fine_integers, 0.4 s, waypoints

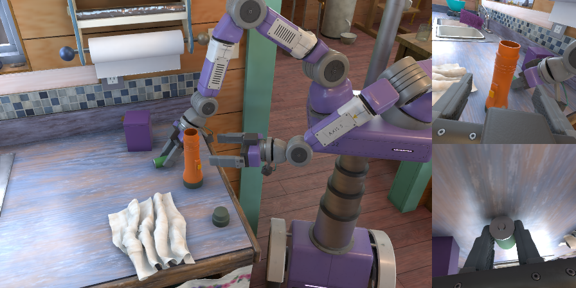R 255 -647 931, 35 -51 -78, 83 56 0, 32. L 333 -466 1055, -6 -99 -14, -100 6 0, 94. Camera 1142 -346 1676, -79 -12 -59, -16 99 0
25524,-64713,93082,11794,22259,-4102,3235,33313,-46606,105451,12656,-13400,10977,9372

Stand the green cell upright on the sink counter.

25543,-64694,93533,11231,22624,-4394,35,33319,-46606,105452,12663,-13379,10962,9372
